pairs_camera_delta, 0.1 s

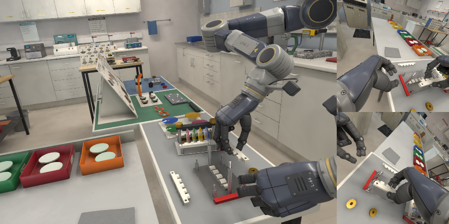R 169 92 604, 7 93 35, -98 14 -17, 15, tips 15 30 125, 24 59 126, 7 60 125, -10 43 56, -22 42 51. L 172 144 466, -15 36 92, 96 -16 22, 18, tips 15 -30 125, 24 -63 125, 6 -63 125, -10 -40 66, -22 -39 60. Base. Camera 1274, -8 -93 -35

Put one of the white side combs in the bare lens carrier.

R: position x=+3 y=+31 z=+10 rotation rx=-0.1 ry=+0.0 rz=+0.0 grip=-15 thumb thumb_x=+2 thumb_y=+18 thumb_z=-6 index index_x=-2 index_y=-11 index_z=-4 middle middle_x=+0 middle_y=-7 middle_z=-3 ring ring_x=+0 ring_y=-1 ring_z=+0 little little_x=+0 little_y=+0 little_z=+0 | L: position x=+0 y=-1 z=+1 rotation rx=-0.1 ry=+0.0 rz=+0.0 grip=+1 thumb thumb_x=+0 thumb_y=+0 thumb_z=-1 index index_x=+0 index_y=+0 index_z=+0 middle middle_x=+0 middle_y=+0 middle_z=+0 ring ring_x=+0 ring_y=+0 ring_z=+0 little little_x=+0 little_y=+0 little_z=+0 | base forward=+0 left=+0 turn_left=+0.0
